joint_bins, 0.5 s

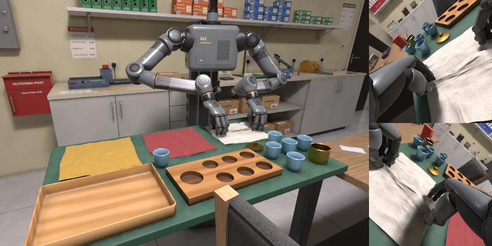R joints 26 53 -67 125 12 -62 66, 455 -65 25, -3 5 -100, 95 31 -1, 51, tips 17 13 124, 27 81 125, 6 81 124, -16 81 121. L joints 8 43 -56 126 -6 -82 80, 436 116 16, 1 -4 -100, -98 -20 0, 3, tips 17 -38 123, 24 -56 125, 6 -59 124, -13 -52 121. Torso joints 670. Base. Camera 1339 -378 381, -93 16 -34, 17 99 1

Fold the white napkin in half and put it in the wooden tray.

129 126 127 124 128 130 128 137 128 128 128 128 128 128 128 128 128 128 128 128 128 128 128 128 128 128 128 7 128 128 128 128 128 128 128 128 128 128 128 128 128 128 128 128
